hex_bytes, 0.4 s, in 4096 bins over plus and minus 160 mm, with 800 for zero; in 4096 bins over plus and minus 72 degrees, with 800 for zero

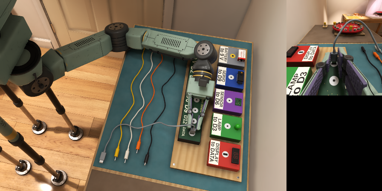R 157 856 366, -20 32 -93, -98 1 21, 16. Base. Camera 1786, -1 88 48, 100 1 0

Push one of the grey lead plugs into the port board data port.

7A97FA81B8027EF807FFF800800800
